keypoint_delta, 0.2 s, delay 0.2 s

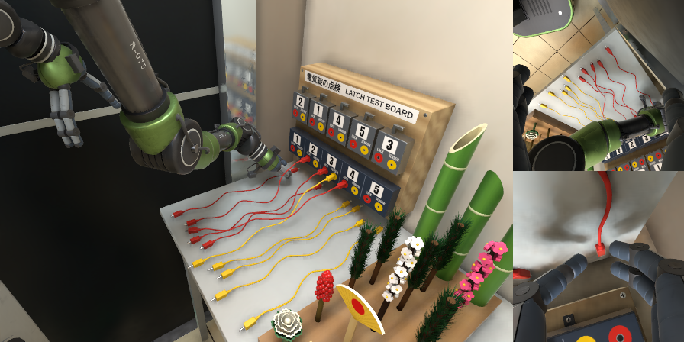R 97 553 828, 53 67 52, -53 -22 82, 22, tips 0 -20 146, 12 19 147, -12 19 147. L -344 257 573, 21 97 9, 21 -14 97, 126, tips 0 75 145, 12 -74 147, -12 -74 147. Base. Camera 1370, 0 56 83, 100 0 0

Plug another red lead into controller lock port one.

R502505501508498490502500498t500500500i500500500m500500500 L500500500 B500500500
